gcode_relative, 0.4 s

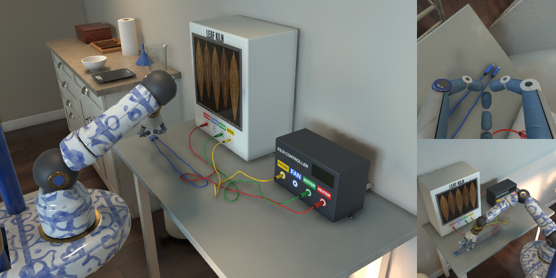R 476 434 66, 12 58 -81, 94 21 29, 14, tips 0 -16 132, 13 7 132, -13 8 132. Base. Camera -9 -946 758, 42 78 -46, 87 -50 -5

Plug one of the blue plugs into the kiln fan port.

G91 G1 X-12.6 Y-6.7 Z-14.2 A-0.7 B0.6 C1.1 S22.5
